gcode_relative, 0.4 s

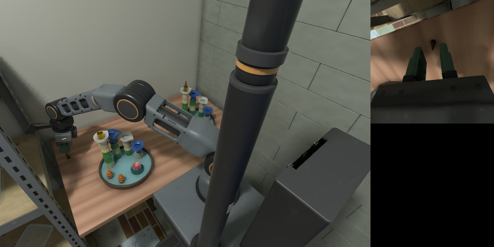R 572 380 68, 5 24 -97, 99 -17 1, 26. Base. Camera -174 357 704, 59 -48 -65, -61 -79 4

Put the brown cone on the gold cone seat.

G91 G1 X0.2 Y-0.3 Z-25.8
